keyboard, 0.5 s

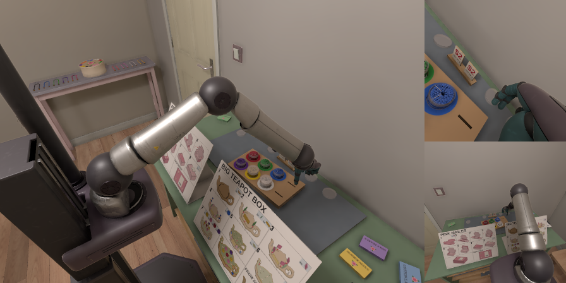R 318 714 635, 0 100 0, 66 0 75, 64, tips 15 7 124, 23 86 125, 6 87 125, -10 40 66, -21 39 59. Base. Camera 816, -4 62 78, 100 7 0

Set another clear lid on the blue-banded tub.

> d98 f30 s20 e17
